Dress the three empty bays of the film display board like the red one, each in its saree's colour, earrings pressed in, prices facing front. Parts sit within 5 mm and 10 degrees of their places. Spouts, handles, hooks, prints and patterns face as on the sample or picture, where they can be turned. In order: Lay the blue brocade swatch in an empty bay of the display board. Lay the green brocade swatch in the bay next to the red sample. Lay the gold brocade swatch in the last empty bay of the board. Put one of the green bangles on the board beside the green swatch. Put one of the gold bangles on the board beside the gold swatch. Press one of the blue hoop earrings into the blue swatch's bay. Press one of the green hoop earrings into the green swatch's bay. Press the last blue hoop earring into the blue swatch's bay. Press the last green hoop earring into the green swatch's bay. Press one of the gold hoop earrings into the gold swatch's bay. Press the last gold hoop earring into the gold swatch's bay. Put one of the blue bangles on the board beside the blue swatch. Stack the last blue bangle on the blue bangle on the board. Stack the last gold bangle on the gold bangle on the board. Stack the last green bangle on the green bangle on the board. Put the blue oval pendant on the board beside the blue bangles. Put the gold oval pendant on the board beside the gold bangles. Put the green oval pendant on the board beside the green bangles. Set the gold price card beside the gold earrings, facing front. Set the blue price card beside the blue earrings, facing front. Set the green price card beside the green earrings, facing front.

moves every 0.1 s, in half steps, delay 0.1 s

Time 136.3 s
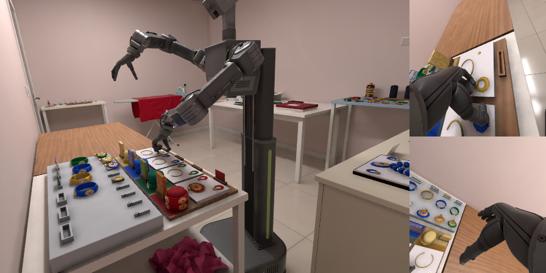C516 R404502536500600500406500466080t513490603i518589604m503590605r489590602l476588586e446455617 L440598532512599495593487465029t513490591i513432591m506463562r492466556l482467550e487532458

L493448471
L484440440500500502500i500500499
L475440409503500504500i500501499
L469444392503500506500
L465448384
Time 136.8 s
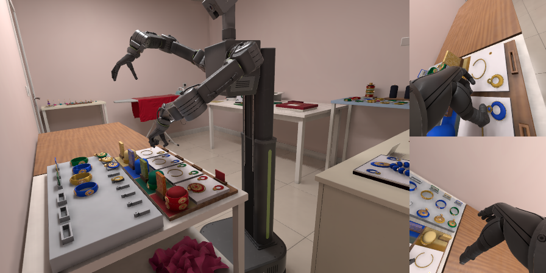C516 R403502536500600500406500466080t513490603i518589604m503590605r489590602l476588586e446455617 L437587520511599496593488465031t513491591i513430591m506463562r492466556l482467550e489524446

L465450382501500506500e530444422
L465454380501500506500
L465462378503500506500
L464476374503500506500
L462488372
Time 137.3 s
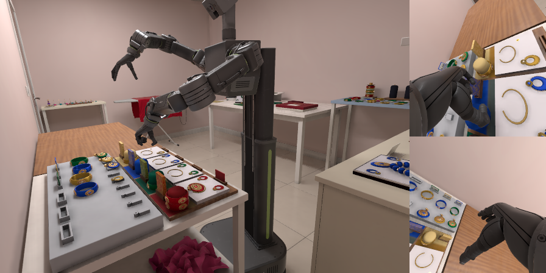C516 R404502535500600500406500466080t513490603i518589604m503590605r489590602l476588586e446455617 L429577494507600497593493465031t513491591i513430591m506463562r492466556l482467550e497513430

L461496370501500506500
L462498372501498506500
L464506372501498506500e521482478
L464516376501500506500e512488488
L466532386501500506500
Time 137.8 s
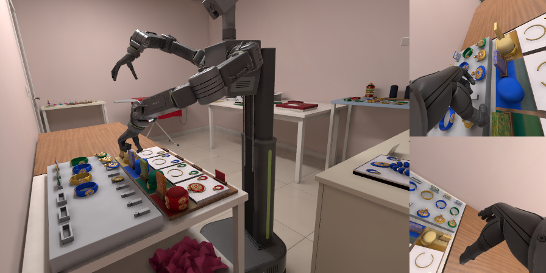C516 R404502535500600500406500466080t513490603i518589604m503590605r489590602l476588586e446455617 L420577465503600499594497465031t513491591i513430591m506463562r492466556l482467550e503509423

L470544399501500506500
L478554425
L488556449501500504500
L494548475
L498536490
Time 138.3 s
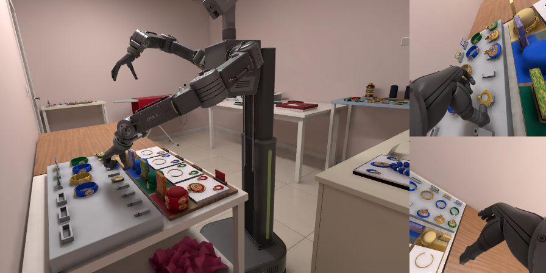C516 R404502535500600500406500466080t513490603i518589604m503590605r489590602l476588586e446455617 L414587447500600501594500465031t513491591i513430591m506463562r492466556l482467550e503514426

hold
L502508502
hold
hold
hold
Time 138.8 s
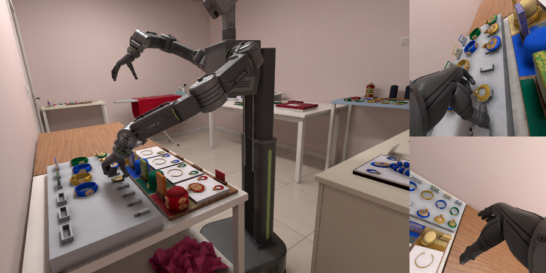C516 R404502535500600500406500466080t513490603i518589604m503590605r489590602l476588586e446455617 L414591446500600500594501465031t513491591i513430591m506463562r492466556l482467550e502516427

hold
hold
L503498504
L503498506
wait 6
L503510504t501495499i501505500
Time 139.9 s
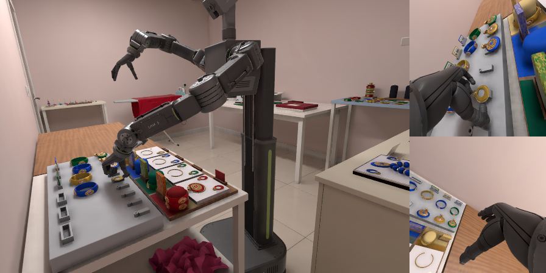C516 R404502535500600500406500466080t513490603i518589604m503590605r489590602l476588586e446455617 L414591447500600500594501465031t513491591i513430591m506463562r492466556l482467550e502516427

L501520508
L501520508t500495500i500505500
Lt500496500i500505500
Li500505500
Li500505500
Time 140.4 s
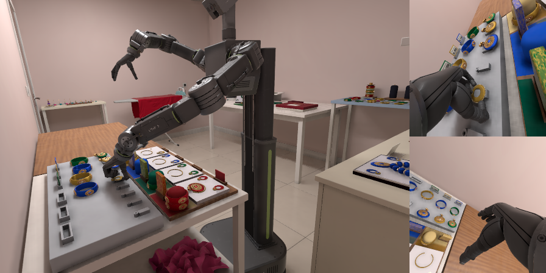C516 R404502535500600500406500466080t513490603i518589604m503590605r489590602l476588586e446455617 L413594448500600500594501465021t513484590i514438591m506463562r492466556l482467550e501518429

Lt500502500i500501500
Lt500501500m500500499r500500498l501500499
Lm500500498l501500498
Lt500498500i500503500m500500497r500500498
Lr500500498
Lt500498500m500500498l500499499
Lt500497499i500503499r500499498
hold
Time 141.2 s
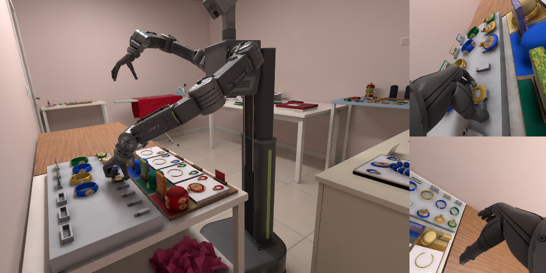C516 R404502535500600500406500466080t513490603i518589604m503590605r489590602l476588586e446455617 L414594448500600500594501465020t513485591i514439592m506463559r492466553l482466547e501518429

hold
L502492502
L502482502
L504466499
L503452504
